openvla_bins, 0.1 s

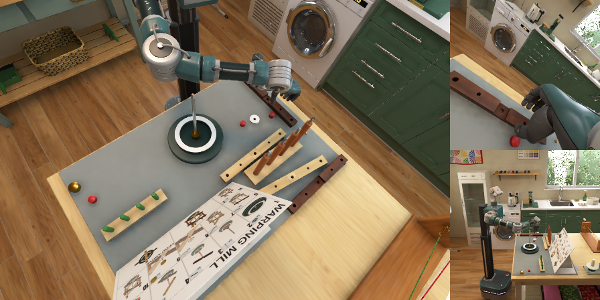R 204 -200 835, -9 41 91, 77 -55 32, 40, tips 15 19 124, 21 74 126, 4 74 125, -12 75 122, -28 77 109. Base. Camera 726, 9 -41 -91

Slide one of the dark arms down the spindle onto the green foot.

128 129 130 128 128 128 105 128 128 128 128 128 128 128 128 128 128 128 128 128 128 128 128 128 128
